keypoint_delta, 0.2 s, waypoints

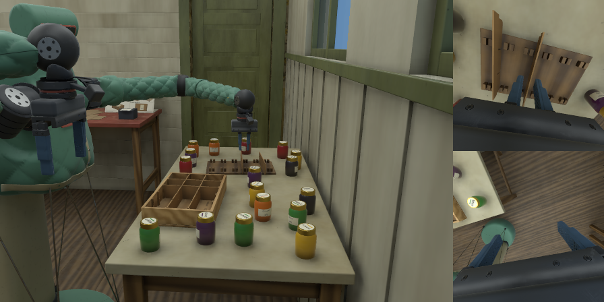R -312 213 727, 0 100 0, -14 0 -99, 110. L 79 424 1645, 0 100 -1, -100 0 -1, 22. Base. Camera 526, 0 26 97, 100 0 0

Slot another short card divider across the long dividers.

R500500500500500500500500500 L496514504 B500500500
